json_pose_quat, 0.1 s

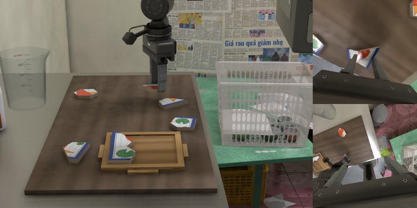R 524 -61 1252, 0 0 -100, 0 -100 0, 110. L 458 114 975, 0 0 -100, 43 -90 0, 44. Base. Camera 336 1394 1426, 9 -92 -37, -100 -10 -1
{"right": {"position": [0.524, -0.061, 1.252], "rotation": [0.000, 1.000, 0.000, 0.000], "gripper": 0.110}, "left": {"position": [0.458, 0.114, 0.975], "rotation": [0.001, 0.975, 0.223, -0.001], "gripper": 0.044}, "base": [0.000, 0.000, 0.000]}

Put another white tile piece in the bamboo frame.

{"right": {"position": [0.524, -0.061, 1.253], "rotation": [0.000, 1.000, 0.000, 0.001]}, "left": {"position": [0.461, 0.179, 0.975], "rotation": [0.001, 0.979, 0.206, -0.001], "gripper": 0.034}}
